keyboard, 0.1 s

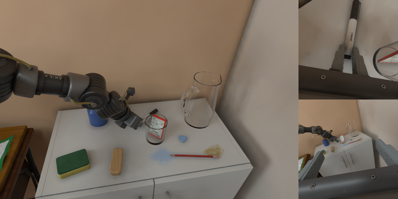R 109 240 -246, 12 7 99, 99 5 -12, 110. L -26 553 558, 41 80 45, 74 0 -67, 16. Camera 572, 2 61 79, 100 -4 0

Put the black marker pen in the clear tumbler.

L> r5 s1 x7
